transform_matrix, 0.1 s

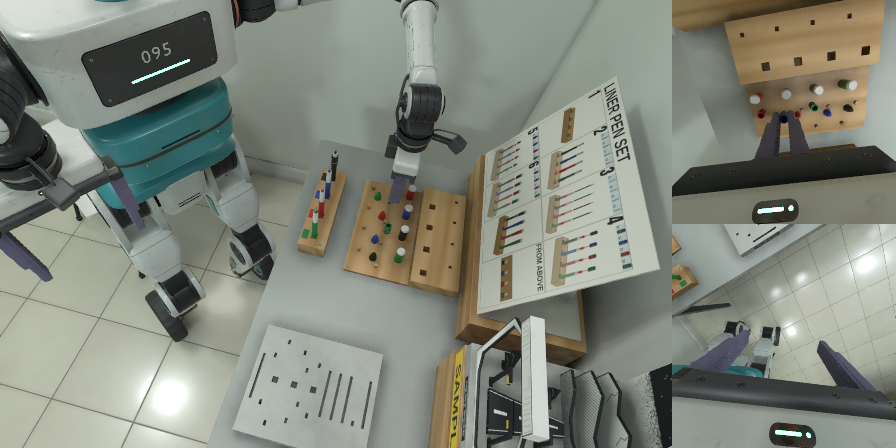R 297 -224 261, 0 0 -100, 0 -100 0, 128. L 429 336 70, 0 0 -100, 58 -82 0, 14. Base. Camera 747 -195 817, -38 41 -83, 66 75 7
right matrix: 1.000 0.000 0.000 0.297 0.000 -1.000 0.000 -0.224 0.000 0.000 -1.000 0.261; gripper: 0.128
left matrix: 0.818 0.576 0.003 0.429 0.576 -0.818 0.002 0.336 0.004 0.001 -1.000 0.070; gripper: 0.014
base: 0.000 0.000 0.000

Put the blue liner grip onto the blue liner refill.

left matrix: 0.817 0.576 0.003 0.410 0.576 -0.817 0.001 0.314 0.003 0.001 -1.000 0.106; gripper: 0.000
